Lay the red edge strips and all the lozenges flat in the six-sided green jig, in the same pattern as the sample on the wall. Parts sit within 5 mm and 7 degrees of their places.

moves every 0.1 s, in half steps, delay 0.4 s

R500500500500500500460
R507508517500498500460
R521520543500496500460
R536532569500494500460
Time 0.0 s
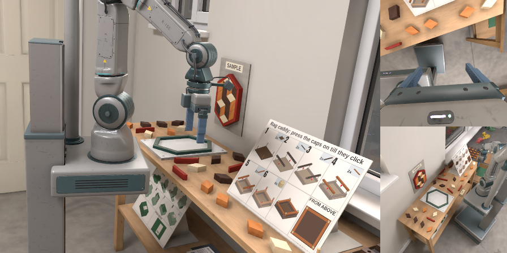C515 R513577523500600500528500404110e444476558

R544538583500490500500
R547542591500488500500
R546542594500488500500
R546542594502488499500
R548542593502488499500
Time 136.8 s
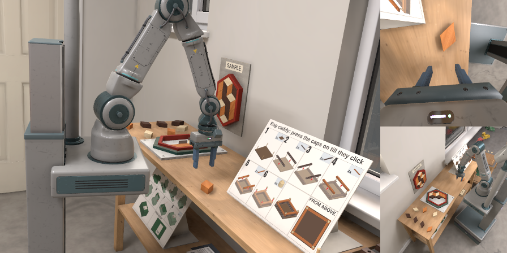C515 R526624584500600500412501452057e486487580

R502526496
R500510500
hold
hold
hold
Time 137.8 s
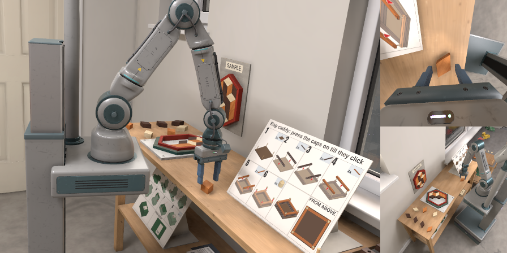C515 R529631569500600500417500444057e497491570

R500510500
hold
hold
R500500500500500500472
R500500500
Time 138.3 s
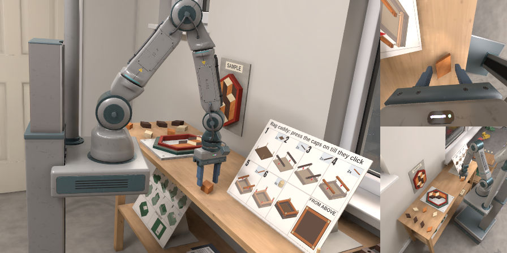C515 R529634569500600500418500443057e498492571

hold
hold
hold
hold
R500466500
R499436505500494500500e439460494
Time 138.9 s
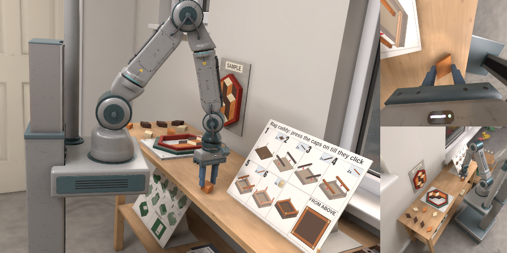C515 R529634569500600500418500443038e499493571

R493424532500482500500e426456504
R489438564500470500500
R486464594500466500500
R482486608500464500500
R484500614501464502500
R482502615501464502500
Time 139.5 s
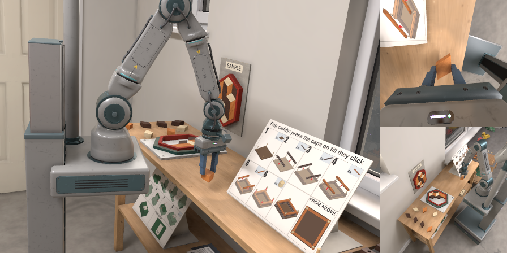C515 R528622573501600500423500437038e489487571

R482500615502462499500
R482500615505462497500
R482500615506464499500
R482500615506464499500
R482498615506464499500
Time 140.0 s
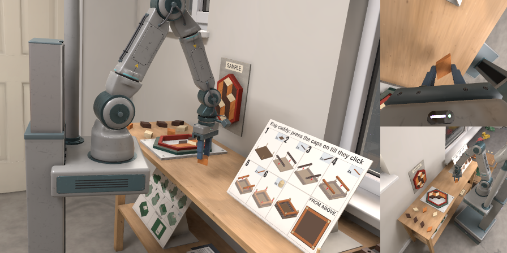C515 R524620601500600500447500415038e483485581

R482500615506464499500
R484500614506464499500
R482500615506464499500
R482498615507464500500
R481498613507464500500
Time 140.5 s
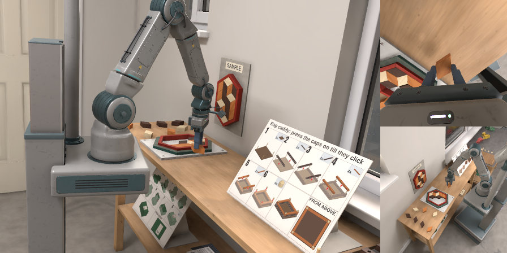C515 R519619631501600504477505403038e483488592

R482498615507464500500
R481500613504464500500
R481500613503464501500
R483500612503464501500
R482500608502464499500
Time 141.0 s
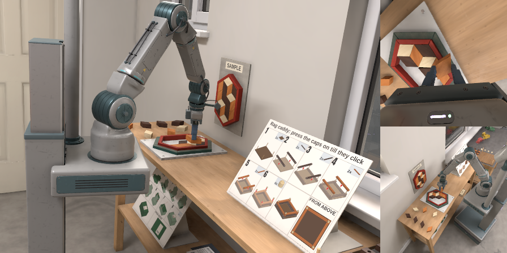C515 R514619660499600509510509401038e485494603

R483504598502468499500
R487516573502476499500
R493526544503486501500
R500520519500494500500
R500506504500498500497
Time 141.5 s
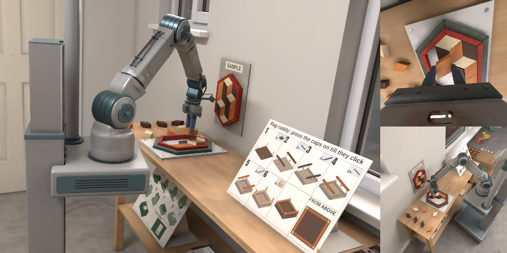C515 R510620689496599510541511409038e488505617

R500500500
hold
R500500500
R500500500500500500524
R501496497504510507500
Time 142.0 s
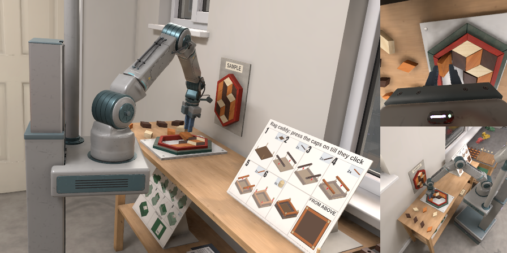C515 R508623698495599510549511414027e490513624

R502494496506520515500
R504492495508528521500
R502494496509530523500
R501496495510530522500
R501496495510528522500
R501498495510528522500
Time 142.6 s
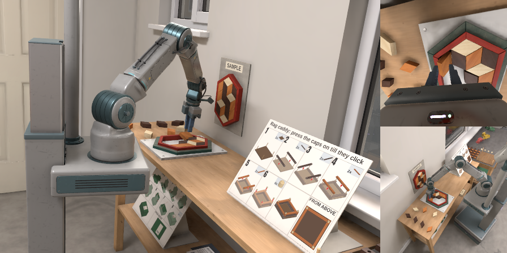C515 R508623697491599513542515411027e492513622

R502500496511530523500
R502500496511530523500
R504500495510528522500
R501502495509528523500
R501504495509528523500
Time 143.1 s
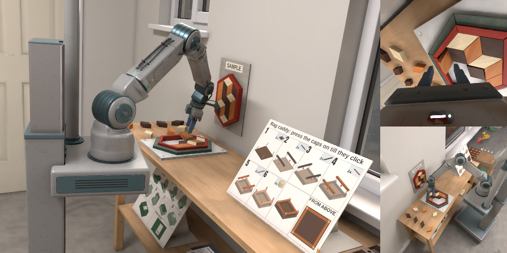C515 R509622696477594525514529405051e499513615

R501506495510530522500
R502506496510530522500
R502506496510528522500
R504508495510528522500
R504508495510528522500
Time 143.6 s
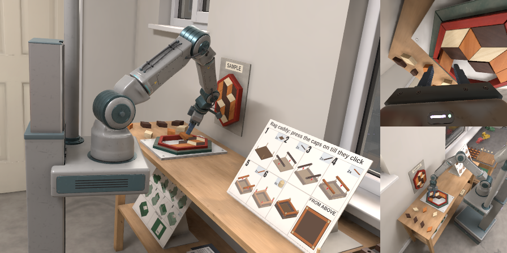C515 R509623695467585540483536408051e508515608

R501508495509528523500
R501506497506520515500
R501502497
R499500498501502502500
hold
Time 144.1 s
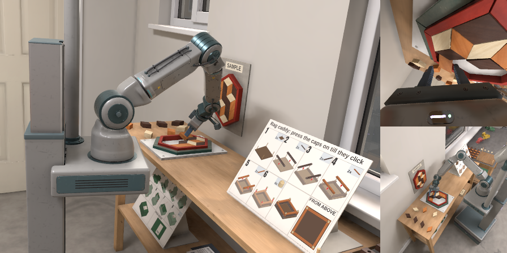C515 R510625694464575556453538420051e518520598

R500500500
R498502501503498501500
R495506503
R495510503
R495510503
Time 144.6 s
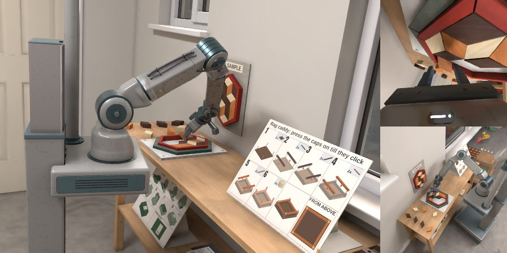C515 R510626693465570562443536426051e522523593

R495510503501500502500
R496510505
R496510505
R497508506
R497506506
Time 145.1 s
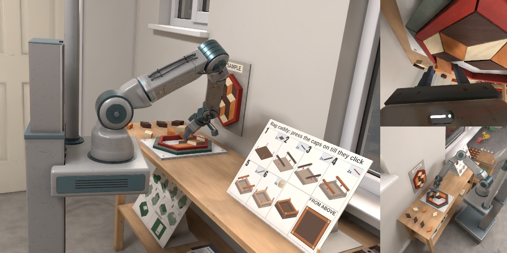C515 R509627694464569562444537426051e523525594

R497508506
hold
hold
R500498500500500500478
hold
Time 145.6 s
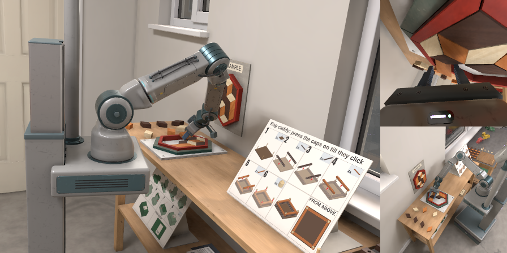C515 R508630696463569562443537426051e524528595

hold
hold
hold
hold
hold
hold
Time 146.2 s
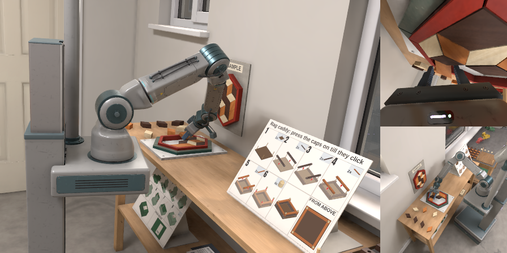C515 R507630696463569562443537426051e524528595

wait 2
R498492504
R494484506499500498500
R495480508486500492500
R499482505473500486500
R499482505467500483500
R500484504467502480500
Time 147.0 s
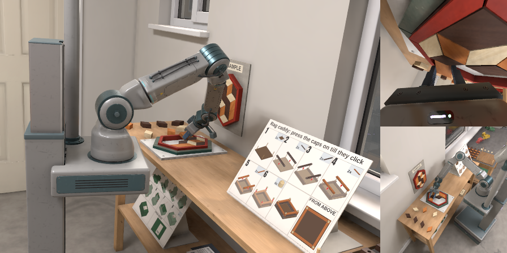C515 R507630696463569562443536426038e524528595

R504486502467502480500
R501488502464502479500
R503494501463502480500
R503498501466502481500
R504502500466502481500
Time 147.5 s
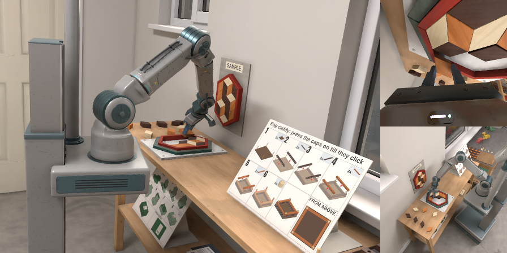C515 R507625698472584547446527420038e505514610

R503504498468502482500
R502502499478500487500
hold
hold
hold
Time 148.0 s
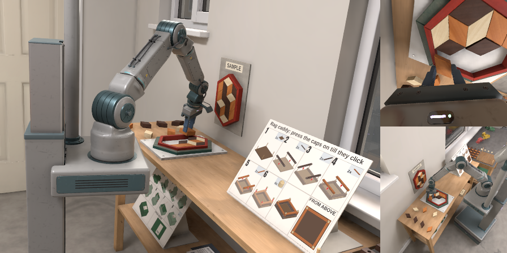C515 R508623698487597523448513415038e483511626

hold
R502504499
R502508496
R501510497
R501510497
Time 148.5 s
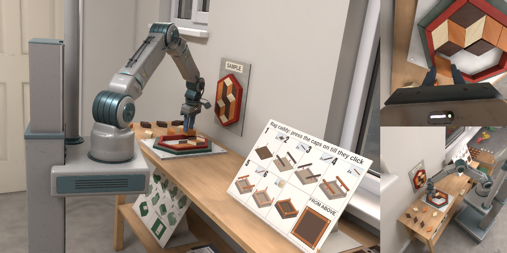C515 R508624698494599510449506414038e478513630

R502506499
R503504498499500498500
R504504500495500496500
R500506500491500496500
R499508503491500496500
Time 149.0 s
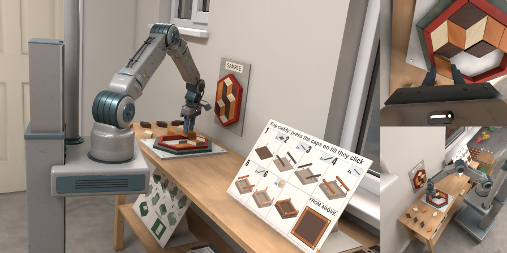C515 R508625697494599510449506414038e479513630

R499508503492500495500
R502506499494500497500
R501506502494500497500
R501506502
R501508502
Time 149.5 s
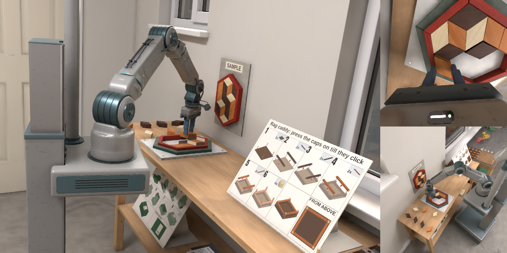C515 R509627698497600505449503414038e477515633

R504508500499500498500
R503508501499500498508
R501506502
R500504500500500500510
R502502499500500500507
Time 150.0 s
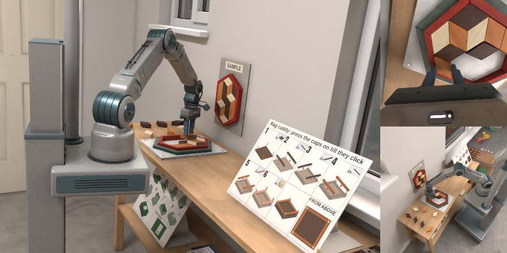C515 R509629698499600501449501414038e476518635

R500502500
hold
hold
hold
hold
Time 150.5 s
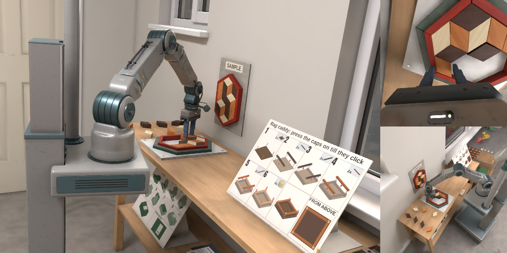C515 R510630698500600501449500414045e476519636

R499488498
R500474496
R504446486500496500500
R507430468500494500500
R515446435500492500500
R522476408500492500500
R526494394498492501500
R524498395497492499500
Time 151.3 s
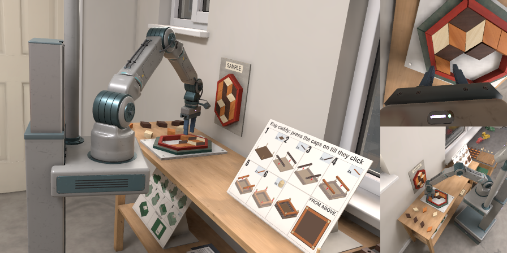C515 R510625697500600501450500414045e475516634

R523500394499490498500
R523500394500490500500
R525500392500492500500
R526500394500492500500
R524500395498490501500
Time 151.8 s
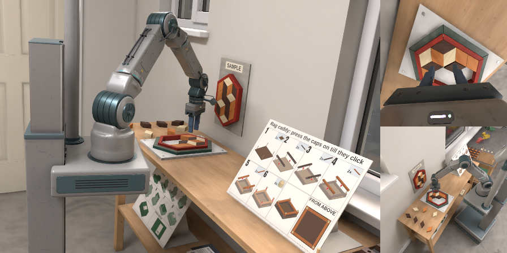C515 R515618675500600500456500410045e477502620

R525500392498490501500
R525500392499492498500
R525500392499492498500
R525500392500490500500
R526500394498490501500
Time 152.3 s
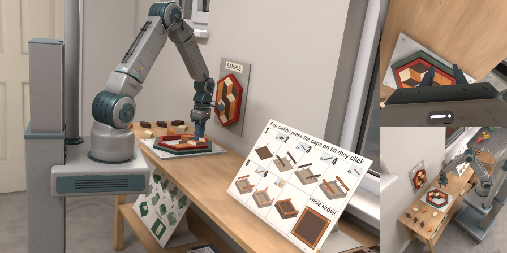C515 R521618648500600501464501407045e480494606

R523500398500492500500
R520500407500494500500
R516500425500496500500
R513500448497496499500
R506500471
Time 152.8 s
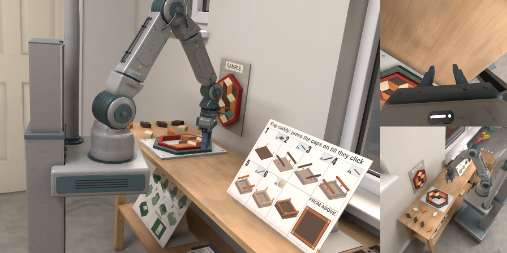C515 R527618623500600501471501404045e484489592

hold
hold
hold
hold
B499500504
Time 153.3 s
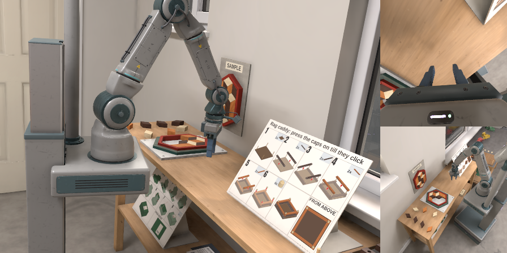C515 R532618603500600500476500403045e486487584

B498500512
B496500522
B494500532
B491500541
R498500501 B490500549
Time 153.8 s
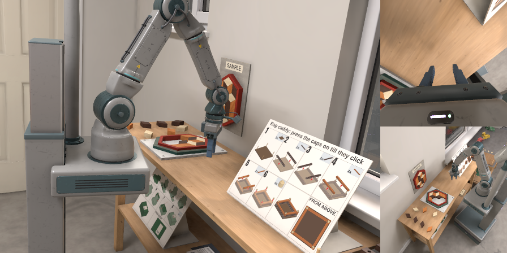C515 R532618603500600500476500403045e485487584

B489499556
B488499562
B486499568
R500498500 B485499573
B484499578
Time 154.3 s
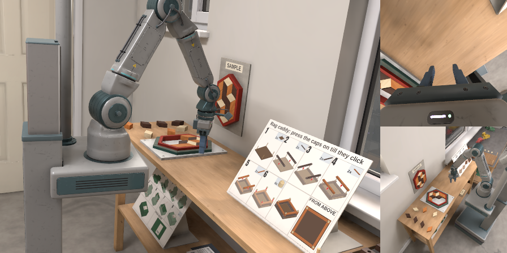C515 R522618613500600500487500401045e479487589

B483499582
R498500501 B482499586
B482499588
B482498589
B482498588
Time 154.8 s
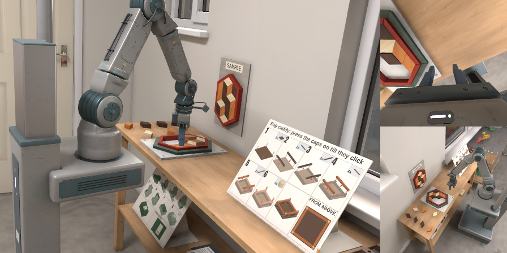C515 R499618631500600500512500401045e463487597

B482498587
B483498584
B484498581
B484499576
B485499571
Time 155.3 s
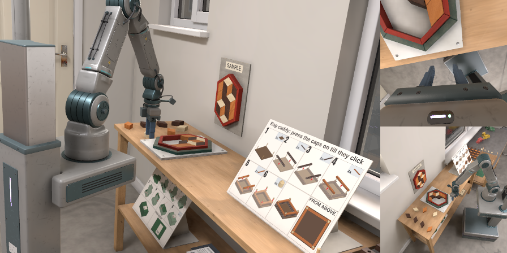C515 R469618644500600500538500408045e441487601

R502500499 B486499566
B488499561
B489499552
B491499544
B493499536
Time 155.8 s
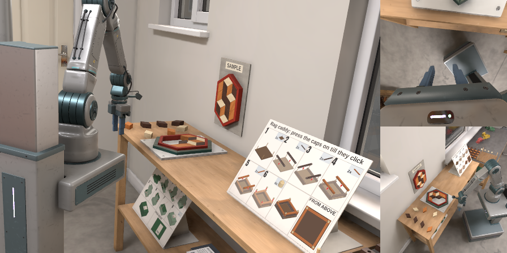C515 R432618647500600500565500424045e421487598

R503500501 B495499528
B496499519
B498499509
B502499505
B511500509
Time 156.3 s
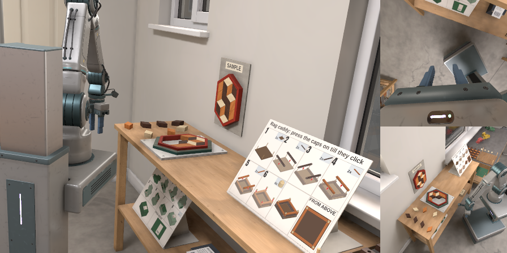C515 R410618644500600500578500437045e409487594

B522500520
B533500532
B543501542
B552502551
R498500501 B559503558
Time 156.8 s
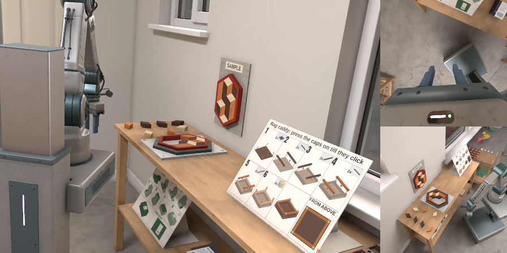C515 R407618643500600500580500440045e407487594

B565504562
B569505565
B571505566
B571505565
B570505562
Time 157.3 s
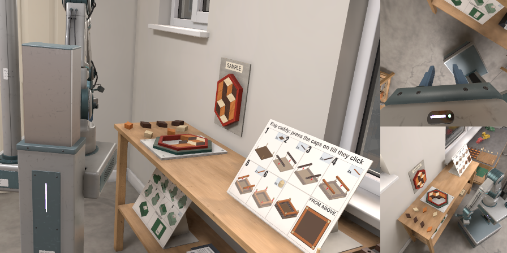C515 R393618665500600500588500452045e400487616

B566505559
B561504553
B554504546
B546503538
B536502530
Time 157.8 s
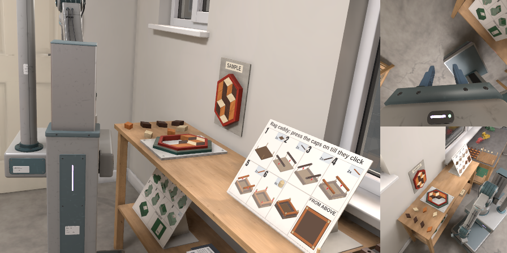C515 R364618694500600500596500473045e382487647

B526502519
B515501510
R503500501
hold
hold
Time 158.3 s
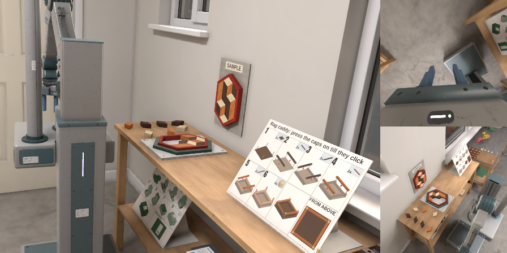C515 R340618709500600500599500489045e365487667

hold
hold
hold
R532500511500502500512 B500500500
R566502526500504500500
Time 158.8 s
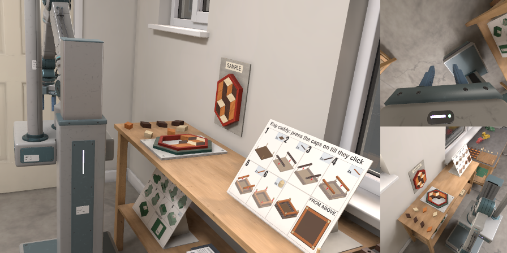C515 R336618713500600500600500491045e363487670

R596504536500506500500
R604504539500508500500
R609504540500508500500
R611504543500510500500
R611504543500510500500
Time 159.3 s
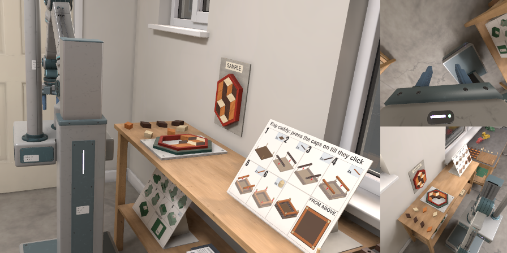C515 R342618715500600500599500490057e365487672

R610504542502510499500
R612504541502508499500
R610504542500508500500
R610504542500510500500
R610504542500510500500
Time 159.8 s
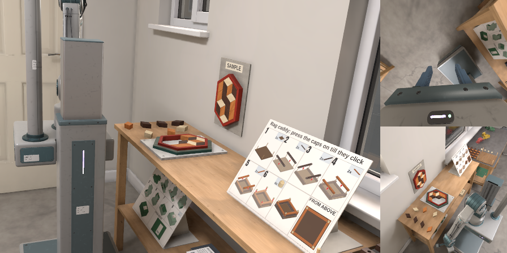C515 R370619726500600500598500482057e377487678

R610504542502510499500
R610506542501508497500
R612506541499508498500
R610504542500510500500
R610504542500510500500
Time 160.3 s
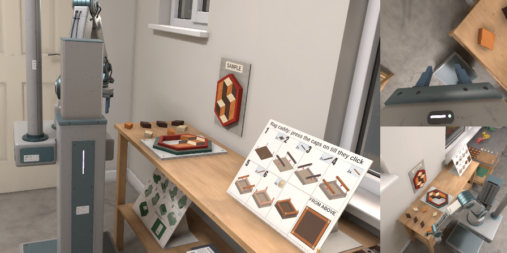C515 R399620737499600500597501474057e390491686

R609504540502508499500
R609504540502508499500
R610504542502510499500
R610504542500510500500
R610506542500510500500
